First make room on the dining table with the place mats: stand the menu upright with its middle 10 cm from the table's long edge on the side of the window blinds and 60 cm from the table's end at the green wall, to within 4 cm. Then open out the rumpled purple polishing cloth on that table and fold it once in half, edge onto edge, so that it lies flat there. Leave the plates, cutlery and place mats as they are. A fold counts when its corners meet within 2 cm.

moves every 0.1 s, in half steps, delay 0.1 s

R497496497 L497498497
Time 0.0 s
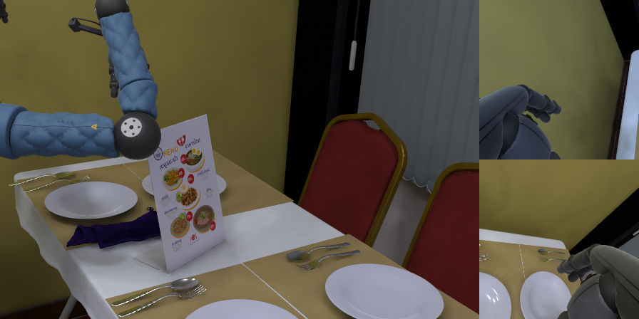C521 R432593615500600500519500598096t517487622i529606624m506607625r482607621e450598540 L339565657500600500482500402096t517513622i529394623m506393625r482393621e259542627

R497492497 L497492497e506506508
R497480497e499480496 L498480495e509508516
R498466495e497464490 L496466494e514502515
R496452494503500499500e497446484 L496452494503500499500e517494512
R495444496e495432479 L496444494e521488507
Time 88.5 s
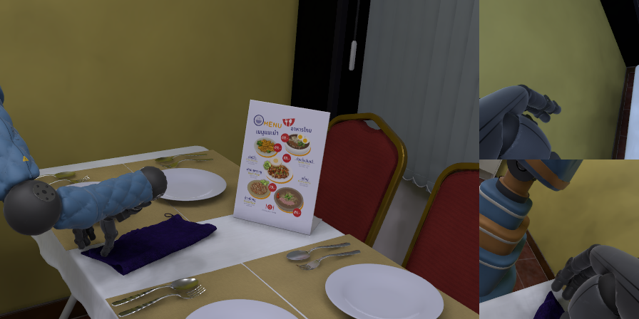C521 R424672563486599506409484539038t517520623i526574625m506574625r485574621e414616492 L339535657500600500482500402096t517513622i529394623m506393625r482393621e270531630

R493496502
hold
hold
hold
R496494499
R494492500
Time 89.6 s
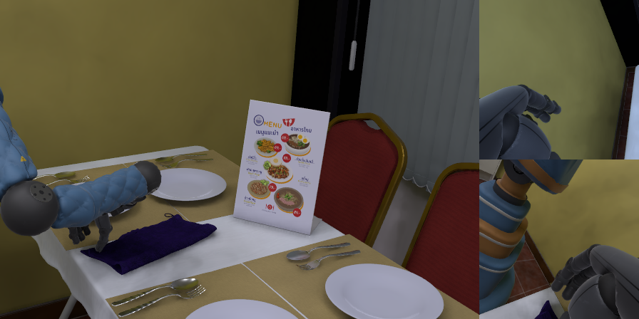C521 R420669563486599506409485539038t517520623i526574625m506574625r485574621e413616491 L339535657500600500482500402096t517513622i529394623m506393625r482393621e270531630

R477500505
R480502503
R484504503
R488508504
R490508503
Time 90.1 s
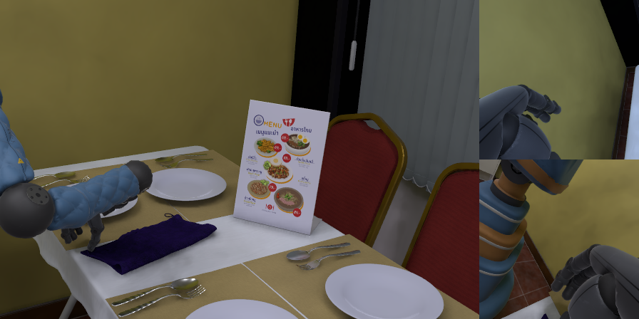C521 R416670565486599506409485539038t517520623i526574625m506574625r485574621e411617490 L339535657500600500482500402096t517513622i529394623m506393625r482393621e270531630

R494506500
R496504501
R496502501
R496500499
hold
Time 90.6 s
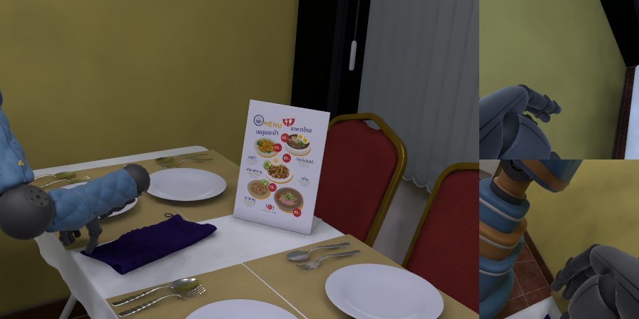C521 R414672565486599506409484539038t517520623i526574625m506574625r485574621e411618491 L339535657500600500482500402096t517513622i529394623m506393625r482393621e270531630

hold
R498494499
R498488499
R501480498
R503472497
R511468493499498497500
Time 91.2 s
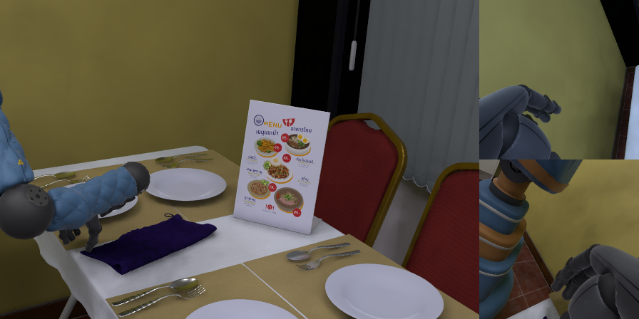C521 R415670565486599506409485539038t517520623i526574625m506574625r485574621e411617490 L339535657500600500482500402096t517513622i529394623m506393625r482393621e270531630

R519468490498498495500
R529470489496496492500
R539472486497494490500
R544474484497494490500
R544476484495494490500
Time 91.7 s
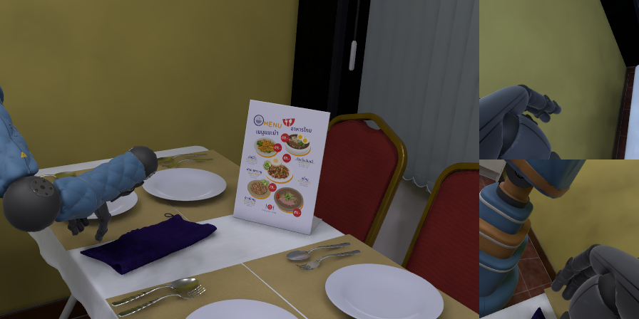C521 R422663563491600504407490537038t517520623i526574625m506574625r485574621e415613490 L339535657500600500482500402096t517513622i529394623m506393625r482393621e270531630

R541478485496494488500
R534480487497494490500
R525484490498496493500
R515490493
R506494496499500497500
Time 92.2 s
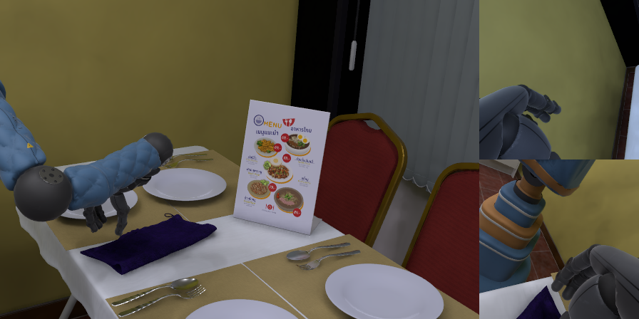C521 R432658559499600501405499532038t517520623i526574625m506574625r485574621e419609490 L339535657500600500482500402096t517513622i529394623m506393625r482393621e270531630

R499496497
hold
hold
R491502501501500503500
R482506502
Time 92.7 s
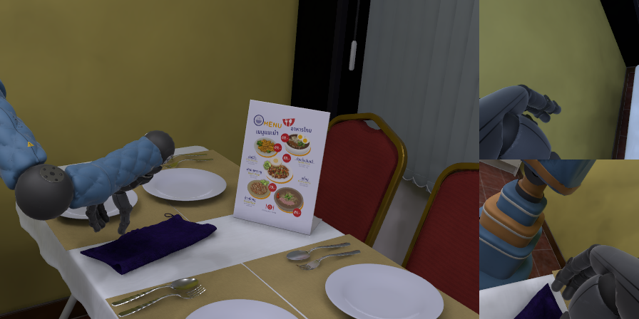C521 R433657559500600500405500532038t517520623i526574625m506574625r485574621e420608490 L339535657500600500482500402096t517513622i529394623m506393625r482393621e270531630

R472512507502504505500
R461518509503506510500e490512499
R451524512504506512500e484516497
R448528516506506513500
R450526514505506510500
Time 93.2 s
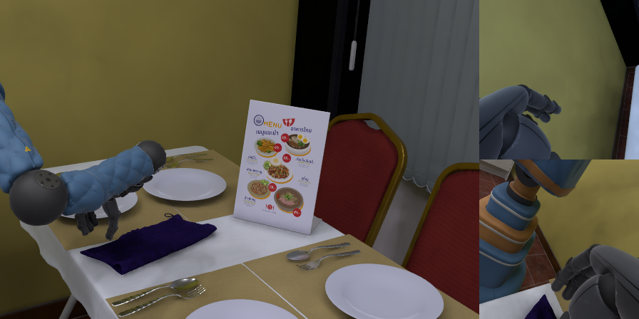C521 R425662561493600502407493535038t517520623i526574625m506574625r485574621e417611490 L339535657500600500482500402096t517513622i529394623m506393625r482393621e270531630

R458524511504506508500
R468524508504504508500
R476522507502502505500
R486518504
R491512501
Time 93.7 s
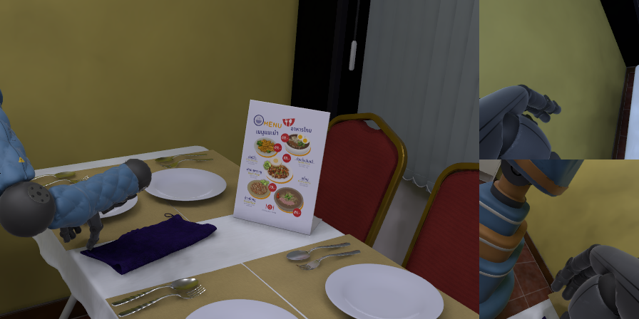C521 R415670565486599506409484539038t517520623i526574625m506574625r485574621e412616490 L339535657500600500482500402096t517513622i529394623m506393625r482393621e270531630

R494508500
R496504499
hold
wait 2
R498500499
hold
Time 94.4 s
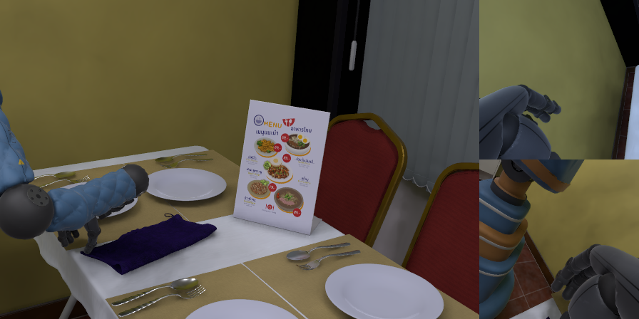C521 R414672565486599506409484539038t517520623i526574625m506574625r485574621e411617490 L339535657500600500482500402096t517513622i529394623m506393625r482393621e270531630

R498500499
Rt500500501
R499502497
hold
hold
Rt501499500
Rt501498500
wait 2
R498496499
R498490499t500498500
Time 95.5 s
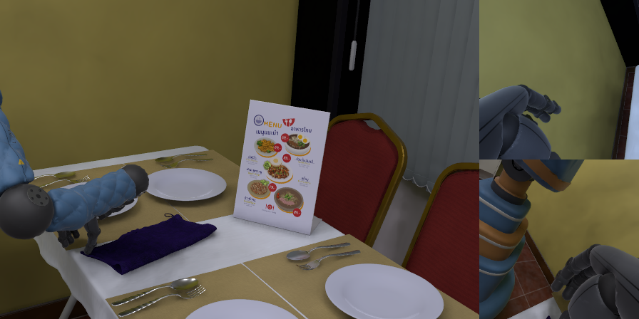C521 R414673565486599506409485539037t517520624i526574625m506574625r485574621e411617490 L339535657500600500482500402096t517513622i529394623m506393625r482393621e270531630

R499482497t500498500
R499472497
R506464496501500498500t500501500
R515464493499498497500
R529466489498496493500
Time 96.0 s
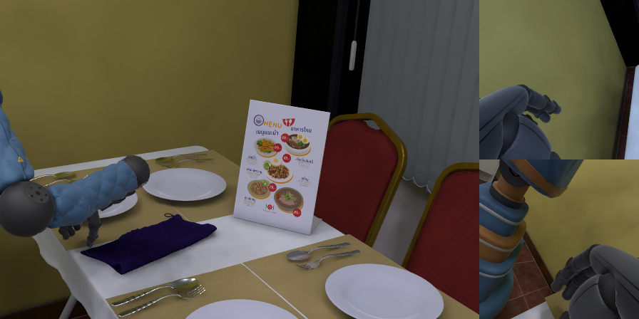C521 R415667565487599506409485539039t517519624i526574625m506574625r485574621e412616489 L339535657500600500482500402096t517513622i529394623m506393625r482393621e270531630

R541470487497494490500
R546472482495494490500
R548474483495494490500
R544476484496494488500
R539478484495494490500
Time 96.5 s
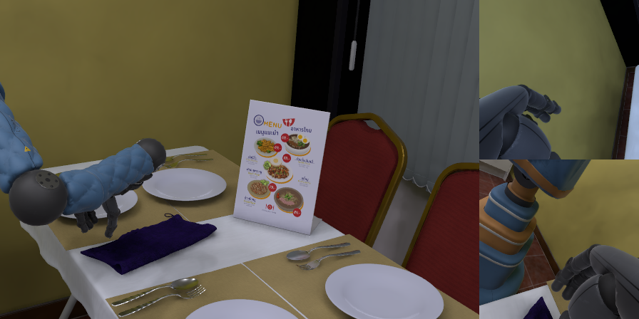C521 R427659561495600502406494534038t517519624i526574625m506574625r485574621e417611490 L339535657500600500482500402096t517513622i529394623m506393625r482393621e270531630

R527482488496496492500
R515488493
R506494496499498497500
hold
hold
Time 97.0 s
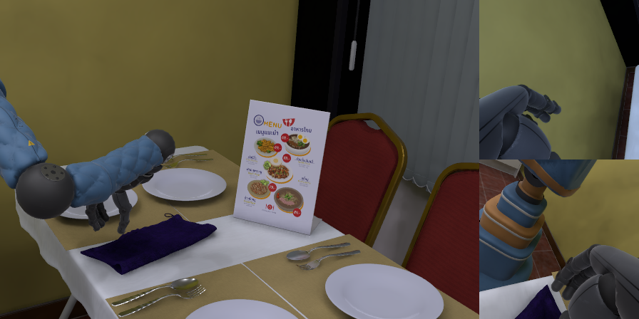C521 R433657559500600500405500531038t517519624i526574625m506574625r485574621e420608490 L339535657500600500482500402096t517513622i529394623m506393625r482393621e270531630

hold
R491502501502502501500
R484506503502502505500
R474514508504504508500
R464522511505506510500
R456528512506506513500
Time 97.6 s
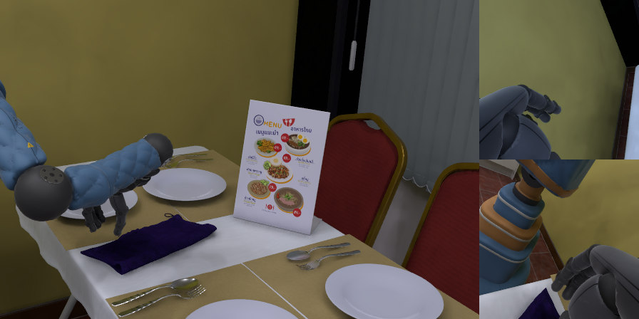C521 R430659560497600501406496533038t517519624i526574625m506574625r485574621e419609490 L339535657500600500482500402096t517513622i529394623m506393625r482393621e270531630

R454528516507508515500
R457528514505508515500
R462530512504506512500
R471528509504504508500
R482524504503502503500
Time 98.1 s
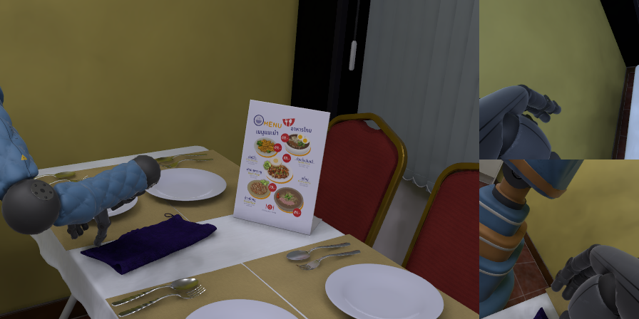C521 R419667564484599506409483538038t517519624i526574625m506574625r485574621e413616491 L339535657500600500482500402096t517513622i529394623m506393625r482393621e270531630

R489516500
R496510501
R497506501
hold
R496500499
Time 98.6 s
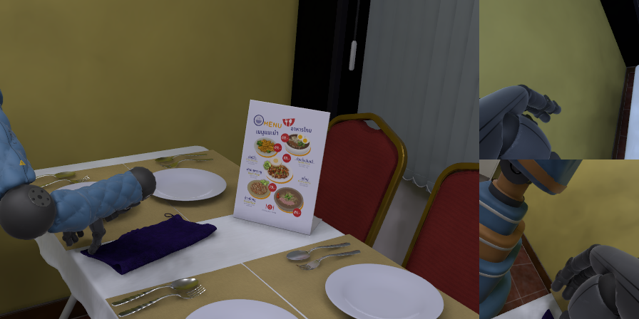C521 R416672565483598508410481539038t517520624i526574625m506574625r485574621e412618491 L339535657500600500482500402096t517513622i529394623m506393625r482393621e270531630

R494500500t499500500
R493500502
R493500502
R491498501
R491500501
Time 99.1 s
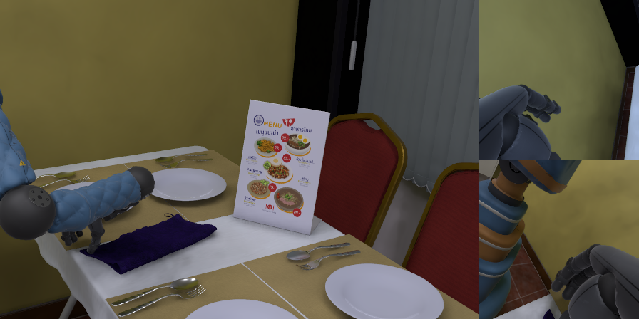C521 R415672566483598508410481539038t517520624i526574625m506574625r485574621e411618491 L339535657500600500482500402096t517513622i529394623m506393625r482393621e270531630

R493500502
R493498502
hold
hold
R496500499t500499500
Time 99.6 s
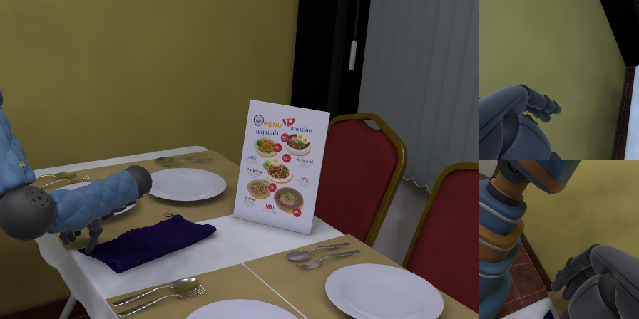C521 R414672567483598508410481539038t516519624i526574625m506574625r485574621e411619492 L339535657500600500482500402096t517513622i529394623m506393625r482393621e270531630

hold
Rt501500500
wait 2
R497496497
R497490497
R498482499
R499476497
R506470496
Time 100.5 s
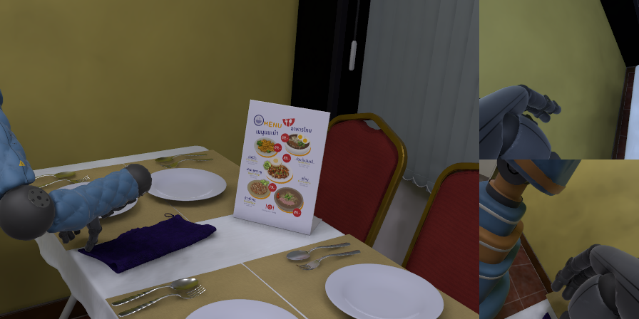C521 R414671567483598508410481539038t517519624i526574625m506574625r485574621e411618491 L339535657500600500482500402096t517513622i529394623m506393625r482393621e270531630

R513468494499498496500
R522470493496496492500
R529474489495494490500
R539476484496494488500
R545478482495494485500
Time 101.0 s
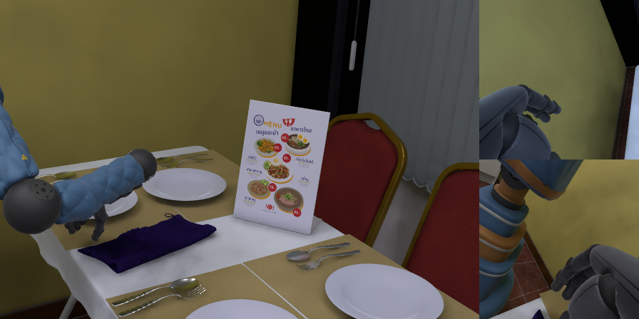C521 R419663565487599505408486537038t517519624i526574625m506574625r485574621e415614491 L339535657500600500482500402096t517513622i529394623m506393625r482393621e270531630

R542480483495494485500
R536480487496494488500
R525486490497496490500
R513490492498498493500
R506494496
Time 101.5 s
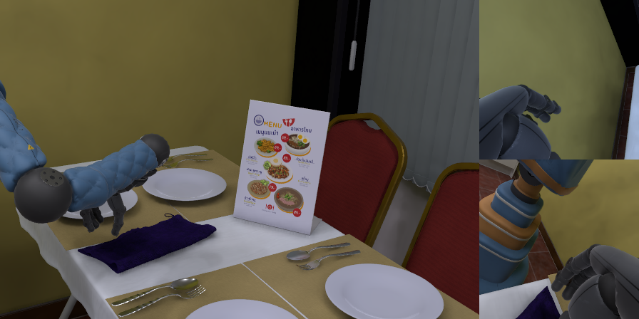C521 R430659561499600501405498532038t517519624i526574625m506574625r485574621e419610491 L339535657500600500482500402096t517513622i529394623m506393625r482393621e270531630

hold
hold
hold
R493502502
R488508504503500499500
R481514506504500499500
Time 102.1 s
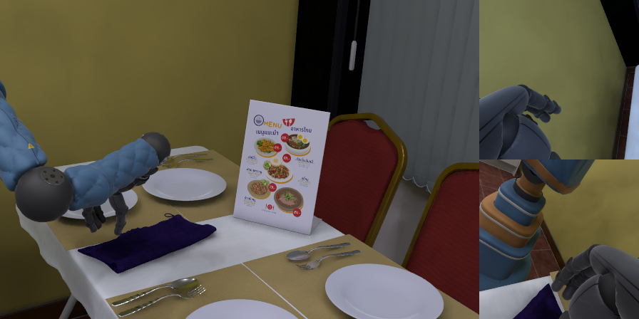C521 R431659561500600501405500532038t517519624i526574625m506574625r485574621e419609491 L339535657500600500482500402096t517513622i529394623m506393625r482393621e270531630

R474520508508500501500
R471528511511498500500
R468534512511500500500t500503500i500498500m500498500r500498500e484514497
R473532510508500501500t500504500e486512497
R479530505506500500500t500502500i500498500m500497500
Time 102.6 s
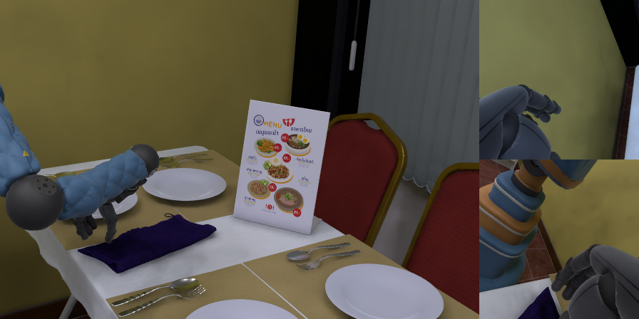C521 R424666564500600508405498531037t517520624i526573625m506574625r485574621e415613490 L339535657500600500482500402096t517513622i529394623m506393625r482393621e270531630

R489524502t500501500m500499500r500496500
R496518499t500506499i500496499m500497499r500497500
R501510498t500501500i500499500m500499500
R503502499t500505499i500497499m500497499r500495500
R503498497t500509498i500495499m500496499
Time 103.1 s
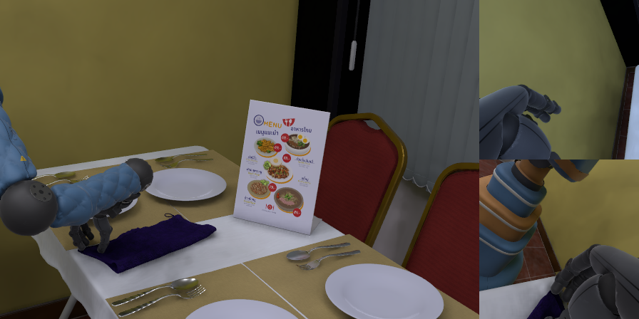C521 R422673565500599511405497531028t517525623i526570624m506570624r485570621e413616490 L339535657500600500482500402096t517513622i529394623m506393625r482393621e270531630

R503498497t501513497i499493499m500495499r500496500
R503498497i500494499r500497500
R503496497t501507498i500495499m500497499r500497500
R503496497t500504499m500497499r500497500
R504498495501500503500i500497500m500497500
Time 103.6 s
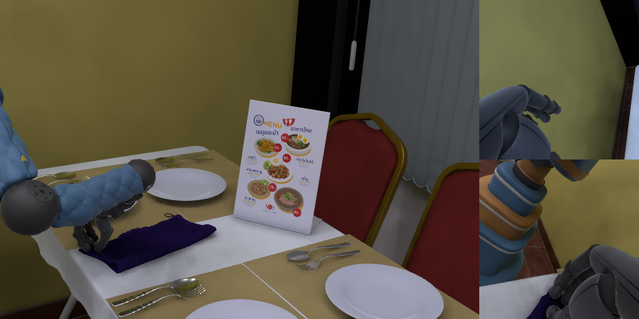C521 R424673565500599511405496531009t518538620i525562623m506565623r486564621e413615490 L339535657500600500482500402096t517513622i529394623m506393625r482393621e270531630

R503498497t500502500r500498500
R503496499t499491504i500505502m500502502r500499500
R501496498i500505502r500499500
Rt499498501i500500501m500499500r500497500
Rt501509497i499494499m500496499
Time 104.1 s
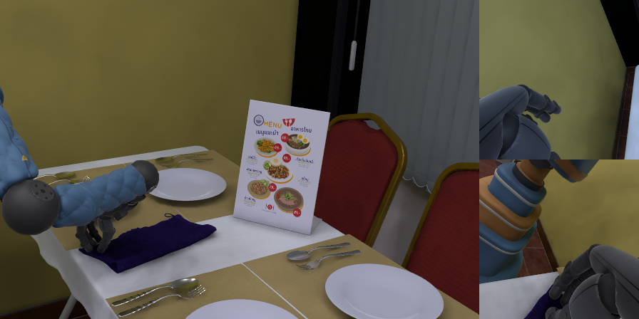C521 R425673565499599511405495531014t517534623i525564624m506564624r486561621e413615491 L339535657500600500482500402096t517513622i529394623m506393625r482393621e270531630

Rt501512497i499492498m500495499r500497500
Rt501507498i500495498
Rt500501500i500499500r500498500
Rt499489503i500505502m500502501r500504500
Rt499494503i500502502m500498501r500496500
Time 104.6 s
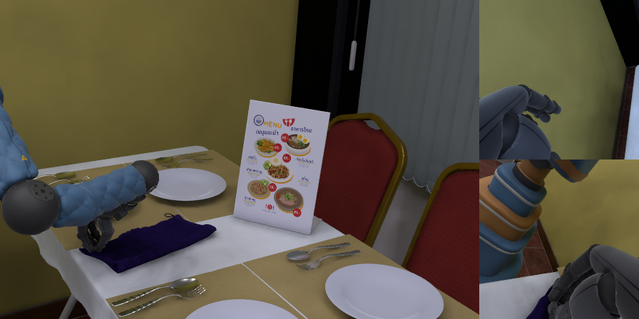C521 R425673564499599511405495531000t518542621i524557623m506559624r487557621e413615491 L339535657500600500482500402096t517513622i529394623m506393625r482393621e270531630

R498496499t499498502i500498501m500497501
Ri500495500m500495500
Rt500504500i499495500m500495500r500495500
Rt500504500i500495500m500495500r500495500
Rt500504500i499495500m500495500r500495500
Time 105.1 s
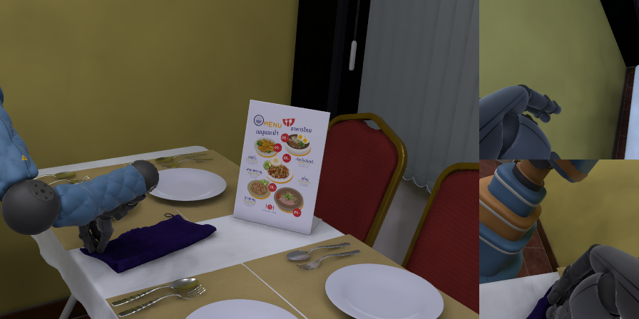C521 R425673565499599511405495531000t517539623i524555625m506554625r487552621e413615491 L339535657500600500482500402096t517513622i529394623m506393625r482393621e270531630

Rt500504500i499494499m500495500
Rt500504500i499494499m500495500
Rt500505500
Rt501505498m500498499
Rt502512496i499492497m500496498
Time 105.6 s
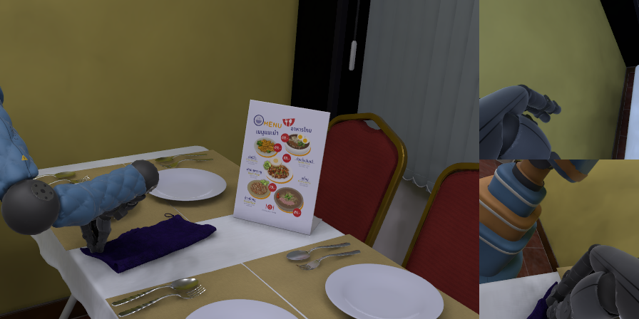C521 R425673565499599511405495531000t516541625i524551625m506549625r487548621e414615491 L339535657500600500482500402096t517513622i529394623m506393625r482393621e270531630

Rt502518494i499489496m500494497
Rt502517494i499489496
hold
Rt503516494
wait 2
Rt503515494i499490496m500496497
Rt502505497i500501500m500504499r499507501
Rt501490499i501511501m500513500r499516501
R498496499501500498500t501482500i502519500m500519500r498520500
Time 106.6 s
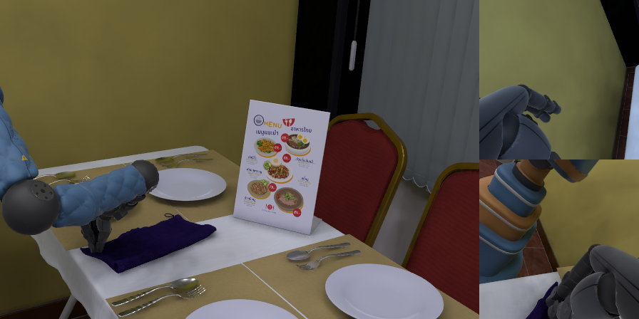C521 R425673565499599511405495531000t516542624i524551625m506551624r487552622e414615491 L339535657500600500482500402096t517513622i529394623m506393625r482393621e270531630

R498494499i502519499
R498492499499500497500m500510500r499508499
R496486499496500499500i500505500
R498480499496500499500t500498500
R501476498494500500500i500499500m500501500
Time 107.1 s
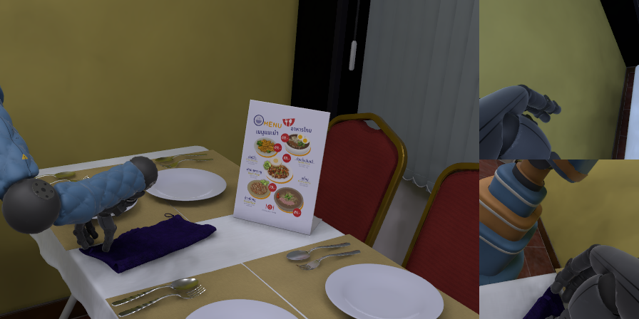C521 R424671565500600510405497531029t517524624i526571625m506569625r485570621e414615490 L339535657500600500482500402096t517513622i529394623m506393625r482393621e270531630

R504472495494500500500
R512468489494500500500
R518466485492500499500
R523468483492500499500
R523472483494500500500
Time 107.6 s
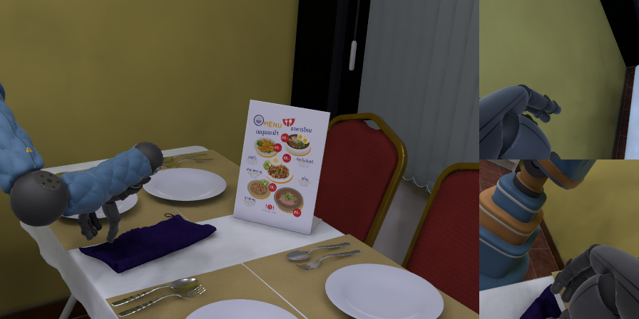C521 R428663562500600503405499531030t517524624i526570625m506570625r485570621e417611490 L339535657500600500482500402096t517513622i529394623m506393625r482393621e270531630

R518478485
R510486491497500501500
R504492495
hold
hold
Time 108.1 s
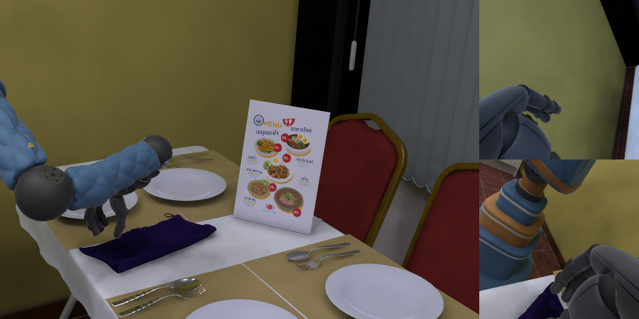C521 R432660560500600500405499532030t517524624i526570625m506570625r485570621e419609491 L339535657500600500482500402096t517513622i529394623m506393625r482393621e270531630

hold
R491502501501498496500t500495500i500505500m500505500r500505500
R481504506505496493500t500492500i501508500m500508500r499508500
R471508511508494490500
R463514515508492488500
R457518519509492486500
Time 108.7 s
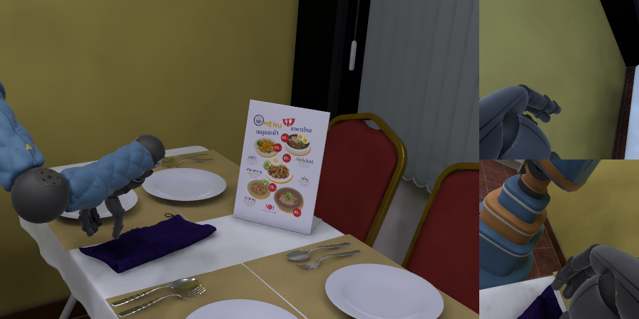C521 R429661561504600503404503529043t517517624i526577625m506577625r485577621e418610490 L339535657500600500482500402096t517513622i529394623m506393625r482393621e270531630

R455518520510492484500
R462518516509492486500
R471522509507494492500
R483524505
R493524502503500499500
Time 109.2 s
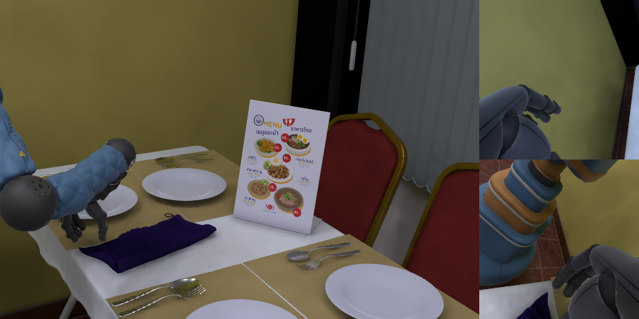C521 R419667566515598511403513523046t517516624i526578625m506578625r485578621e413613488 L339535657500600500482500402096t517513622i529394623m506393625r482393621e270531630

R501518498
R503512499
R504504499
R507496498
R507492498
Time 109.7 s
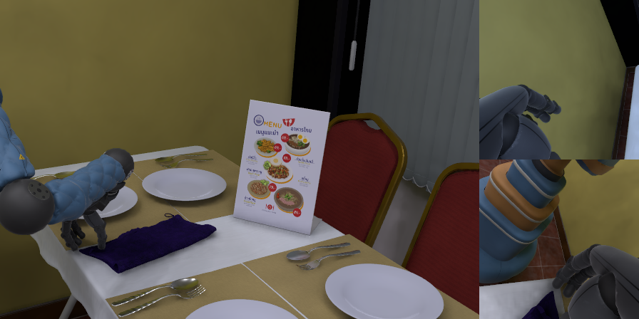C521 R419672567516598512403513523046t517516624i526578625m506578625r485578621e412614488 L339535657500600500482500402096t517513622i529394623m506393625r482393621e270531630

R507490498
R507490498
R507492498
R504494499
R503492499
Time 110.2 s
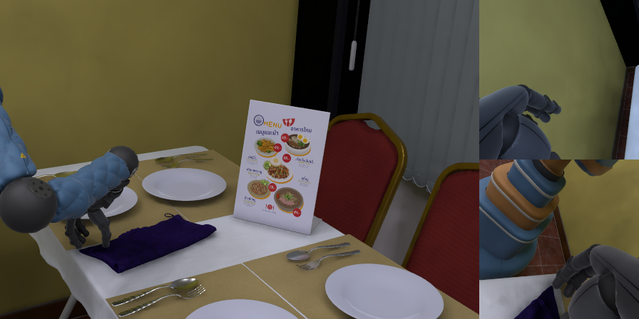C521 R422671566516598512403513523046t517516624i526578625m506578625r485578621e413614489 L339535657500600500482500402096t517513622i529394623m506393625r482393621e270531630

R498488499
R494484498
R492480497499500502500
R493478495499502508500
R495482496498506516500
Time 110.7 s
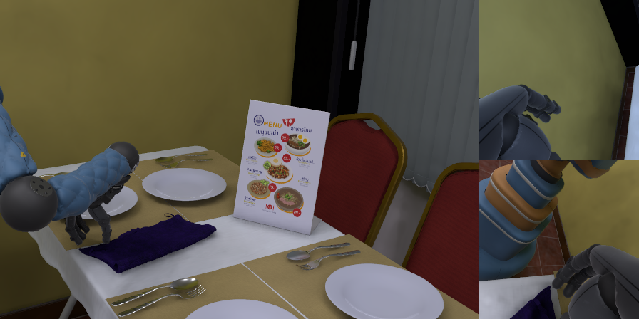C521 R422668566515598512403512523046t517516624i526578625m506578625r485578621e414613488 L339535657500600500482500402096t517513622i529394623m506393625r482393621e270531630

R498490495498510523500
R498498493498512529500
R498500493497514533500
R498502493497514533500
R498506495496512528500
